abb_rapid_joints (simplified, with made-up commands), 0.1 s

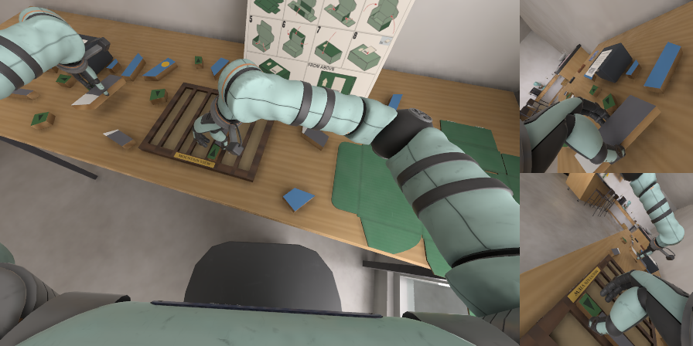R joints 83 22 -58 102 86 -82 38, 435 137 865, 2 1 -100, 24 97 2, 35, tips 13 16 104, 20 63 105, 5 63 105. L joints 77 76 -66 70 83 -91 109, 630 534 855, 0 0 -100, -43 -90 0, 41, tips 13 -13 104, 20 -67 105, 5 -67 105. Torso joints 153. Base. Camera 193 6 1240, 41 3 -91, 5 -100 -1
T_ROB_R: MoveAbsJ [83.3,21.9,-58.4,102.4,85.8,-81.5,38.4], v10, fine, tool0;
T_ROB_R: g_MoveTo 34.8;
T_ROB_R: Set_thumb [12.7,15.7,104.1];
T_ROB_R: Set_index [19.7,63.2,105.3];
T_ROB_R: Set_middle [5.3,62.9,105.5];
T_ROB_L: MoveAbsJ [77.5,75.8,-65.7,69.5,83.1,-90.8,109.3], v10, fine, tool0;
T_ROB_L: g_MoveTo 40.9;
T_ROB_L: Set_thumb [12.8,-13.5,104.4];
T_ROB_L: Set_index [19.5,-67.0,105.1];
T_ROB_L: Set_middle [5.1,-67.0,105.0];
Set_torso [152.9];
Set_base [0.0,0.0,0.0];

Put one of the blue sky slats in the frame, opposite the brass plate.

T_ROB_R: MoveAbsJ [82.9,27.2,-56.6,105.4,89.1,-82.4,37.7], v300, fine, tool0;
T_ROB_R: g_MoveTo 36.6;
T_ROB_R: Set_thumb [12.9,15.4,104.1];
T_ROB_R: Set_index [19.6,63.6,105.3];
T_ROB_R: Set_middle [5.2,64.2,105.5];
T_ROB_L: MoveAbsJ [73.8,81.9,-64.7,73.9,82.8,-71.2,81.1], v300, fine, tool0;
T_ROB_L: g_MoveTo 26.1;
T_ROB_L: Set_thumb [13.7,-29.4,101.5];
T_ROB_L: Set_index [18.8,-58.4,104.1];
T_ROB_L: Set_middle [5.1,-58.5,103.0];
Set_base [0.0,-0.1,0.0];
